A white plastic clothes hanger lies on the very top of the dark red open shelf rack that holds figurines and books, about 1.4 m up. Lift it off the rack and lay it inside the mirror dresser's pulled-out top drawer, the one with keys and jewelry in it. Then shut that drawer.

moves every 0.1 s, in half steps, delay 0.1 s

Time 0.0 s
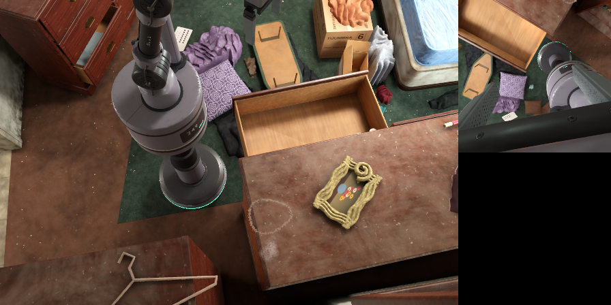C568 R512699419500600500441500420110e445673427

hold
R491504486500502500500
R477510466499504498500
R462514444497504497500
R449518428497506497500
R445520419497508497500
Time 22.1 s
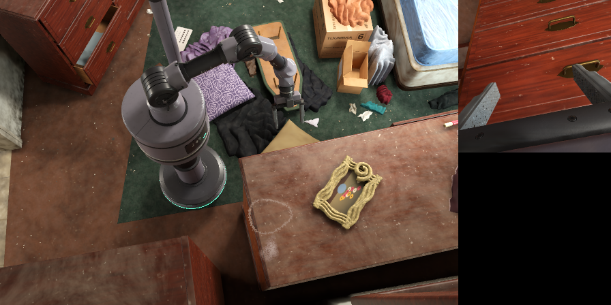C568 R552888437511581443598500520110e502767460

hold
hold
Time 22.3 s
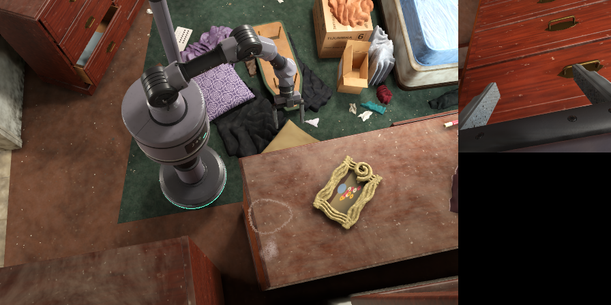C568 R552888437511581443598500520110e502767460

done
